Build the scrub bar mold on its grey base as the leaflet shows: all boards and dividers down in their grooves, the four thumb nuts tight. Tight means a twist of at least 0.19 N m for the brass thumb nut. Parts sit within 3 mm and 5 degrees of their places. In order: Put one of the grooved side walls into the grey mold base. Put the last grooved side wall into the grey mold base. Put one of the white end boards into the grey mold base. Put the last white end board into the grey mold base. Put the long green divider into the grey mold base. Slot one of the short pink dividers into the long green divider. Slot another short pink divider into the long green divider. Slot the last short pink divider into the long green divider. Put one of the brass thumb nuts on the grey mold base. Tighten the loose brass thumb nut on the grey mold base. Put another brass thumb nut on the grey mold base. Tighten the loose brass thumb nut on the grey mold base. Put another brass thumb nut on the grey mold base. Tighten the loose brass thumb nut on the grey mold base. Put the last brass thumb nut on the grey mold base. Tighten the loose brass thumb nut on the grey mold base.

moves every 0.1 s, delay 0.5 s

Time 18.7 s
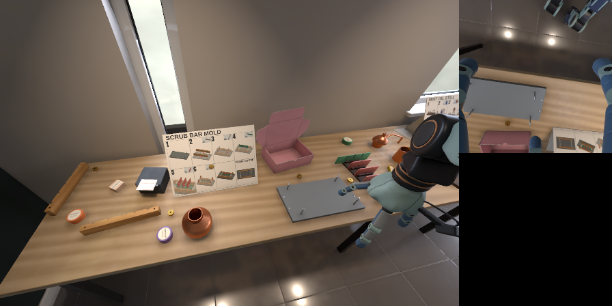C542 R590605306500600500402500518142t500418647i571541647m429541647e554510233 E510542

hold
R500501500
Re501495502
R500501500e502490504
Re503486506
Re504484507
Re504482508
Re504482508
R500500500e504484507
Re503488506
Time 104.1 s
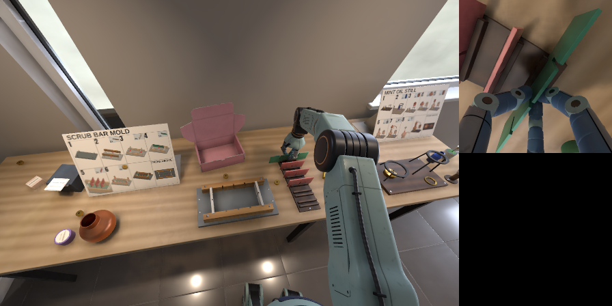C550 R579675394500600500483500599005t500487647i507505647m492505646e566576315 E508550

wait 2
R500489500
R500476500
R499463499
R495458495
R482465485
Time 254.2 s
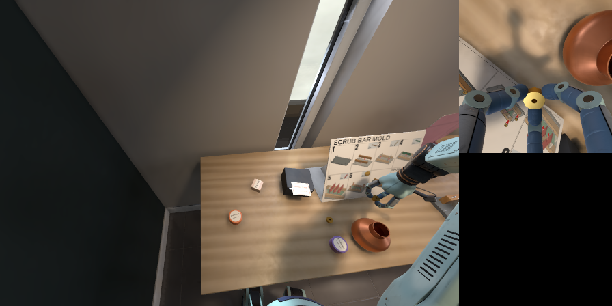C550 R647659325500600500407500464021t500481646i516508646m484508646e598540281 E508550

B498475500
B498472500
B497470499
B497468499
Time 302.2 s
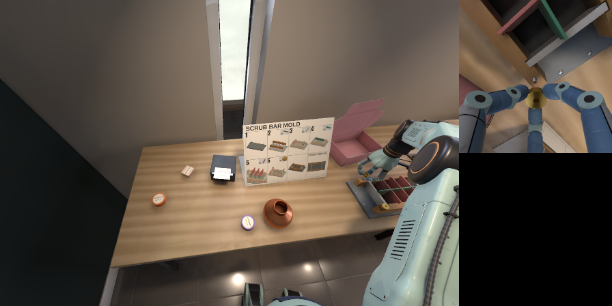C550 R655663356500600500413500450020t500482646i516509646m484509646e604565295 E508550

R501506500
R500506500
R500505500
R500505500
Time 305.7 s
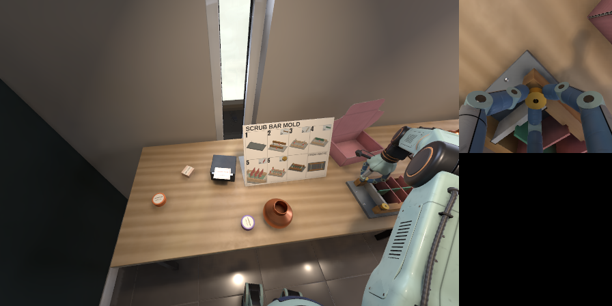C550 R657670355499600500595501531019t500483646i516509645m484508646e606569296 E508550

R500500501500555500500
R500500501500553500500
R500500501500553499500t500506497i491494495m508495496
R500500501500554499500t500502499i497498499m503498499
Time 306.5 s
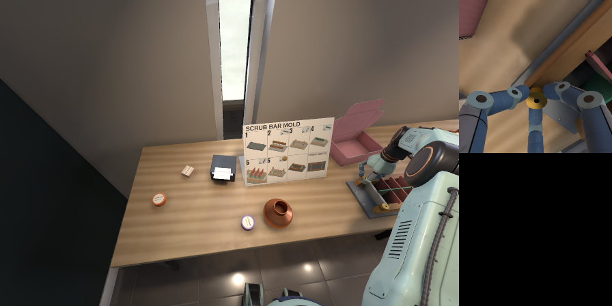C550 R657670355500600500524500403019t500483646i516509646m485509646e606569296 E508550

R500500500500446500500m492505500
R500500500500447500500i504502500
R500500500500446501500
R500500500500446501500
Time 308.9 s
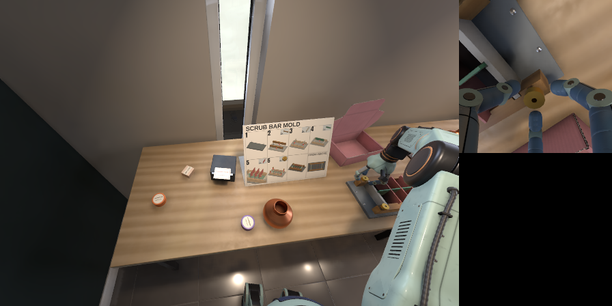C550 R657670355500600500439500579043t500470647i525515646m474515646e606569296 E508550

R500500500500450500500t500513500i490494500m510494500
R500500500500468500500t500506499i489494499m511494499
Rt500501499i497498499m506497499
Rt500504499i497497498m502499499
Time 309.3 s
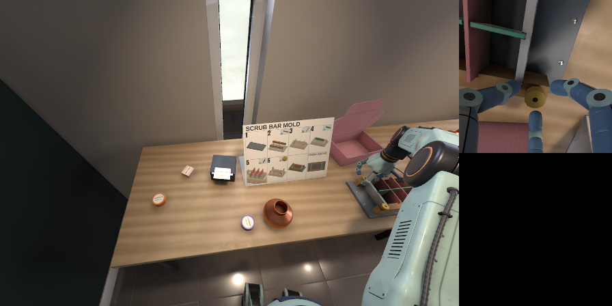C550 R657669355500600500400500509043t500470647i525515646m474515646e606569296 E508550

Rt500509497i492494495m507497496
R500500500500504500500t500511496i488493494m510495495
R500500500500523500500m510495495
R500500500500543500500t500509496
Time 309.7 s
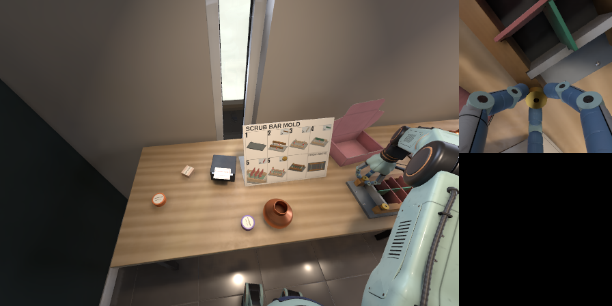C550 R657670355500600500417500445022t500482647i517510648m483509647e606569296 E508550

R499500500500552500500i488493494m509494495
R499500500500554500500t500511495i487492493m510493494
R499500500500553500500t500512494i485492492m512493493
R499500500500553500500i485492492
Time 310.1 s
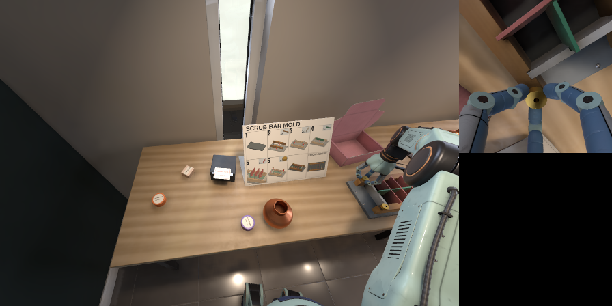C550 R657670355500600500416500446020t500483647i516510647m484509647e606569296 E508550

R499499500500553500500
R499499500500554500500
R498499500500555500500
R498499500500554500500
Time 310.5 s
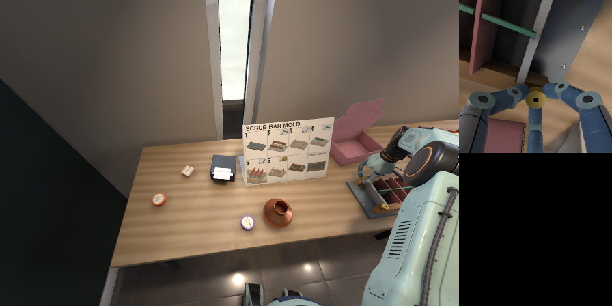C550 R657670356500600500401500516020t500483647i517509647m485508646e606569296 E508550

R498499501500553500500
R498499501500554500500
R498499501500555500500
R499499501500554500500
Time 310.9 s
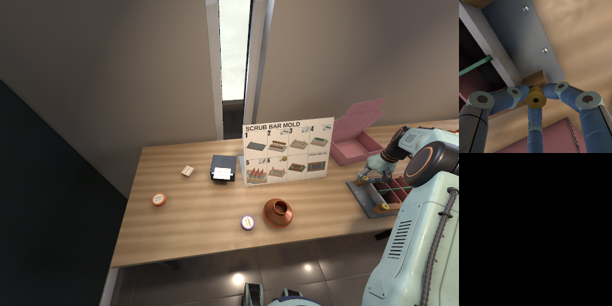C550 R657670355500600500444500583019t500483647i516509647m485508646e606569296 E508550

R499499502500554500500i487490493m514494493
R499499502501553499500
R499499502501554499500
R499499502500554500500
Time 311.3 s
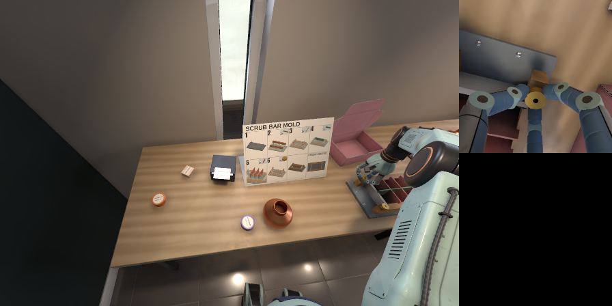C550 R657670355500600500523500597019t500483647i515509646m484508646e606569296 E508550

R499499502500553500500
R499499502500553499500
R500499502500555499500
R500499502501555500500
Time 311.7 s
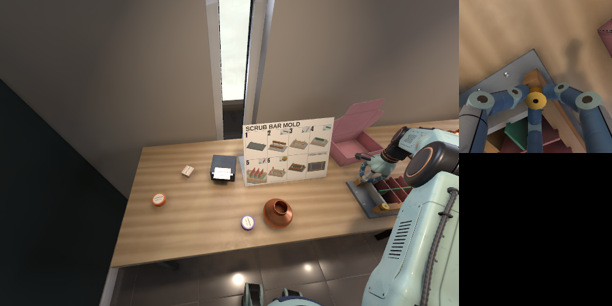C550 R657670355500600500587500550019t500483647i515509647m484508646e606569296 E508550

R500499502501553500500
R500499501500554499500
R500499501500553499500
R500499501500554500500t500509496i489492494m510494495
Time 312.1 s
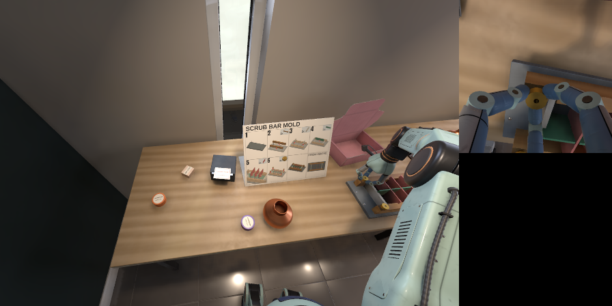C550 R657670355500600500596500471019t500483646i516509647m485509646e606569296 E508550

R501499501500554500500t500503499i496497498m503498499
R501499501500547499500t500499500i500501500m499500500
R500499500500508500500t500497500i502502500m497501500
R500500500500468500500t500495500i504502500m495502500
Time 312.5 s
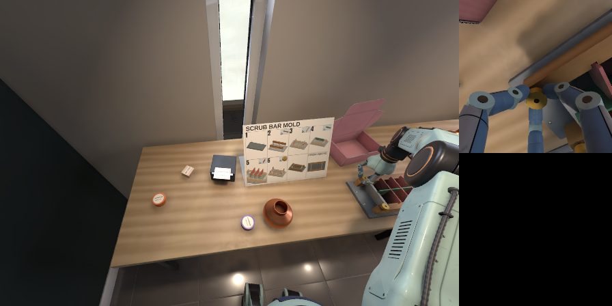C550 R657670355500600500543500410019t500484646i516509647m485509646e606568296 E508550

R500500500500450500500t500488500i509505499m489506500
R500500500500445500500t500490500i507504499
R500500500500447500500t500494500m495503500
R500500500500446500500i501501500
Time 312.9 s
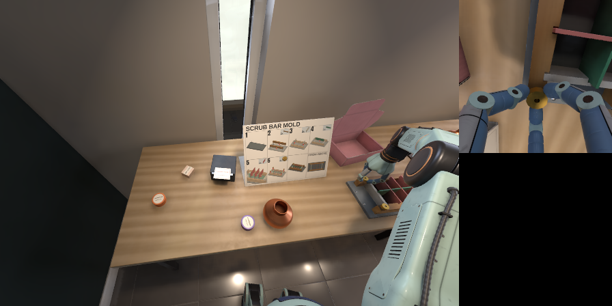C550 R657670356500600500467500406021t500483647i518510647m484510647e606569296 E508550

R500500500500446501500
R500500500500445501500
R500500500500447500500
R500500500500447500500
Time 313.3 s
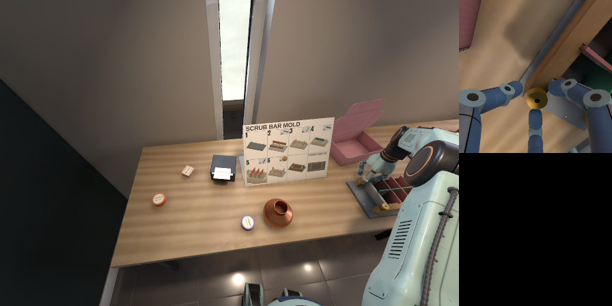C550 R657670356500600500529500404040t500472647i525514647m475514647e606568296 E508550

R500500500500447500500
R500500500500447500500
R500500500500446500500
R500500500500446501500
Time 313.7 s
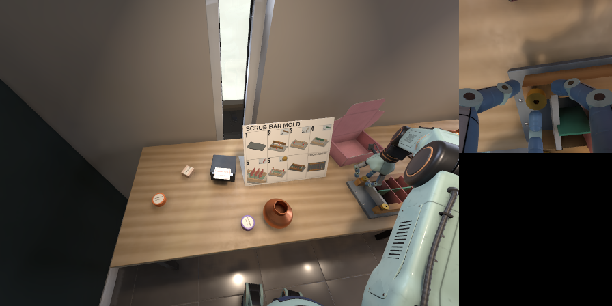C550 R657670356500600500590500457043t500471647i526515647m474515647e606569296 E508550

R500500500499446501500
R500500500500447500500
R500500500500447500500
R500500499500446500500
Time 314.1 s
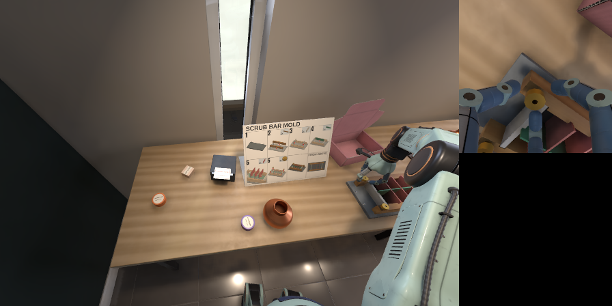C550 R657670356500600500593500536043t500471647i526515647m474515647e606568296 E508550

R500500500500445500500
R500500500500446500500
R500500500500446500500
R500500500500447500500
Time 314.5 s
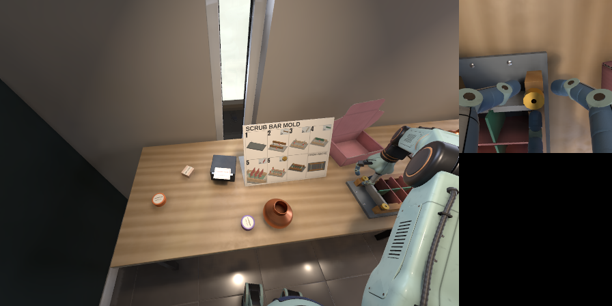C550 R657670356500600500537500593043t500471647i526515647m474515647e606569296 E508550

R500500500500446500500
R500500500500445500500
R500500500500447500500
R500500500500446500500t500506500i495497500m505497500
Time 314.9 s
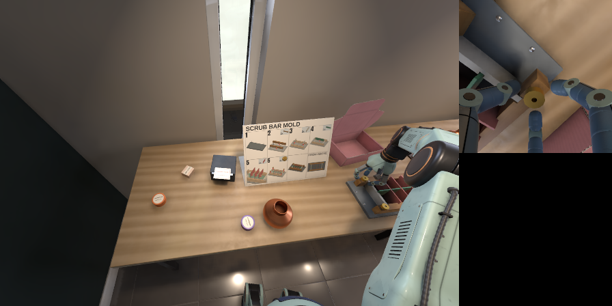C550 R657670355500600500456500590043t500471647i526515647m474515647e606569296 E508550

R500500500500446500500t500513500i490494500m511494500
R500500500500451500500t500513500i489494500
R500500500500470500500t500506500i490494500m510494500
R500500500500490500500t500500499i495497500m505497500
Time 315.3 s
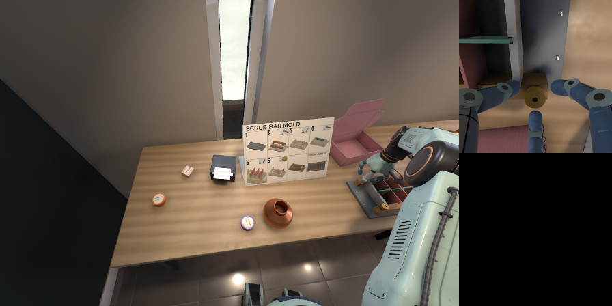C550 R657670355500600500404500529043t500471647i526515647m474515647e606569296 E508550

Rt500504498i497497498m503499498
Rt500509497i492494495m508496496
R500500501500504500500t500513495i487491492m512494493
R500500500500523500500t500513494i485490491m514492492
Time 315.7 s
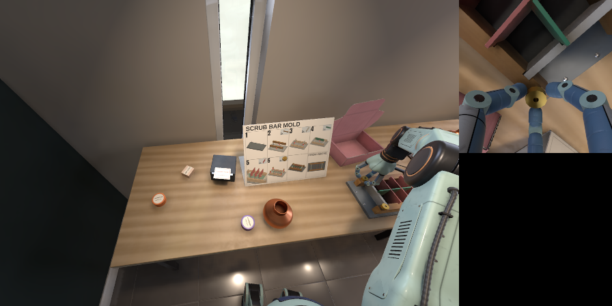C550 R657670355500600500413500452024t500481647i518511647m482510647e606568296 E508550

R500500500500543500500
R500500500500552500500
R499500500500553500500t500512495m513493493
R499500500500554500500
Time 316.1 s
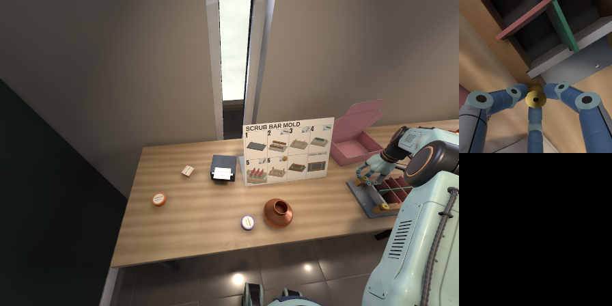C550 R657670355500600500417500444021t500482647i516510647m484509647e606568296 E508550

R499500500500554500500
R499500500500553500500
R499500500500554500500
R499500500500554500500
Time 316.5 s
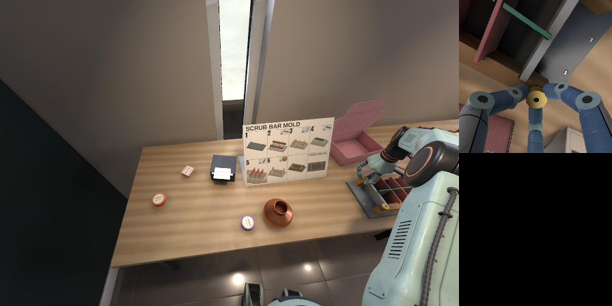C550 R657670355500600500400500495019t500483647i516509647m485508646e606569296 E508550

R498500500500553500500
R498500501500553500500
R498500501500554500500
R498500501500555500500
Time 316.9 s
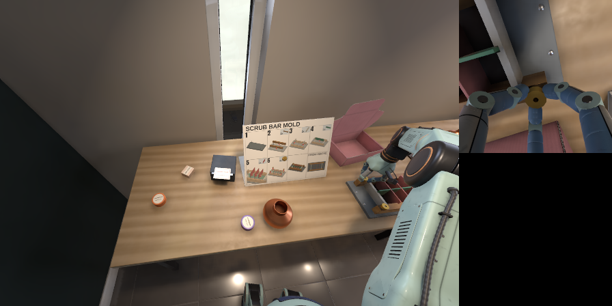C550 R657670355500600500428500570019t500482647i516509647m485508646e606569296 E508550

R498500501501554500500
R499500501501554500500
R499500502500554500500
R499500502500555500500
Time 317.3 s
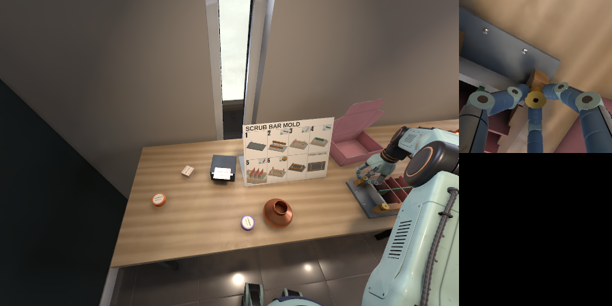C550 R657670355500600500502500600019t500483647i516509647m485508646e606569296 E508550

R499500502501554500500
R499500502501554499500
R499500502500554499500
R500500502500555500500
